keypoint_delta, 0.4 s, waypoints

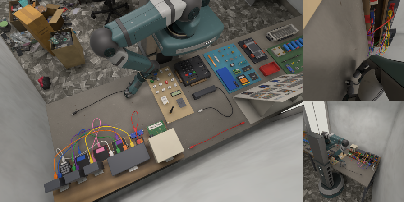R -131 886 432, -66 72 21, -31 0 -95, 16, tips 18 25 106, 17 68 108, 7 44 74. Base. Camera 1690, 3 93 38, 100 -3 0

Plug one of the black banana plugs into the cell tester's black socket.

R509500484496501494499501484t499500500i500500500m500500499 B500500500
